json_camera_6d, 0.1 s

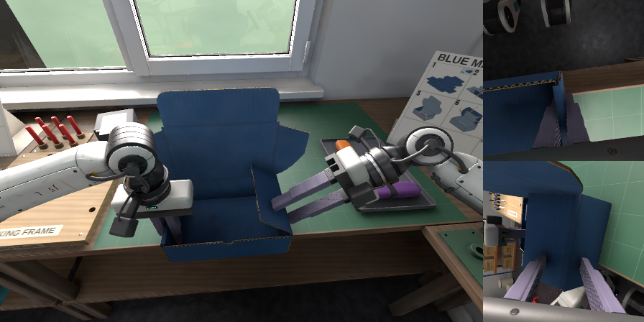R 93 103 444, -80 49 35, 59 55 59, 58. L -152 171 480, 0 72 69, -100 7 -6, 9. Base. Head -5 43. Camera 1230, 0 -73 -69
{"right": {"position": [0.093, 0.103, 0.444], "rotation": [-0.097, -0.681, 0.726, 0.591, 0.548, 0.593], "gripper": 0.058}, "left": {"position": [-0.152, 0.171, 0.480], "rotation": [0.090, 0.690, -0.718, -0.996, 0.065, -0.062], "gripper": 0.009}, "base": [0.000, 0.000, 0.000], "head": [-0.081, 0.758]}

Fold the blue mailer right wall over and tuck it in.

{"right": {"position": [0.084, 0.110, 0.449], "rotation": [-0.095, -0.678, 0.728, 0.805, 0.378, 0.457], "gripper": 0.046}, "left": {"position": [-0.151, 0.171, 0.481], "rotation": [0.091, 0.690, -0.718, -0.996, 0.066, -0.063], "gripper": 0.007}, "base": [0.000, 0.000, 0.000], "head": [-0.082, 0.758]}
